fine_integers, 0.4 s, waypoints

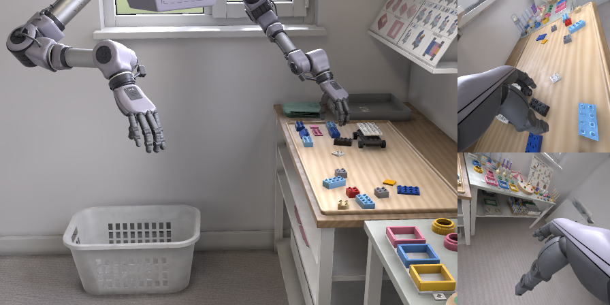R 397 -406 254, 0 0 -100, 100 0 0, 96, tips 15 -12 123, 26 105 124, 5 106 125, -16 106 122, -40 102 103. L 281 475 99, -1 -1 -100, -100 4 0, 76, tips 15 -2 124, 25 -93 125, 5 -92 126, -11 -40 66, -27 -38 60. Base. Camera 1596 -1207 732, -70 63 -34, 67 74 -1
39677,-40638,25444,-22202,-22214,2,9600,1500,-1204,12306,2592,10543,12444,500,10634,12532,-1610,10619,12174,-3972,10202,10318,28054,47479,9935,21703,-22558,65,7558,1476,-163,12435,2467,-9253,12526,500,-9190,12557,-1129,-3996,6607,-2701,-3750,5992,0,0,0

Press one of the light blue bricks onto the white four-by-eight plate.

39687,-40627,25446,-22205,-22218,-1,9600,1499,-1201,12307,2592,10539,12445,500,10631,12533,-1610,10615,12175,-3972,10200,10320,24367,43126,8599,16302,-26818,2,7567,1487,-156,12432,2456,-9260,12522,500,-9210,12558,-1130,-3997,6680,-2708,-3676,5940,12,19,4
